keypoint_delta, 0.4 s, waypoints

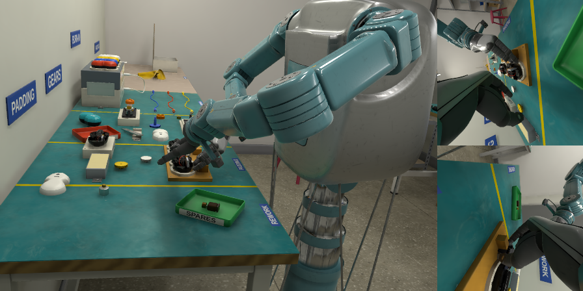R -26 399 1042, -66 74 -11, 11 -5 -99, 13, tips 15 28 124, 15 67 125, 7 43 73. L -103 349 942, -75 65 14, -23 -6 -97, 27, tips 15 -18 124, 15 -75 125, 7 -44 74. Base. Camera 431, 3 31 95, 100 -9 0

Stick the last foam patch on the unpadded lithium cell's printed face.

R499500500502501495500502507t500503499i501496499m500500495 L500500500501500504499500496t500501500i500500500m500500500
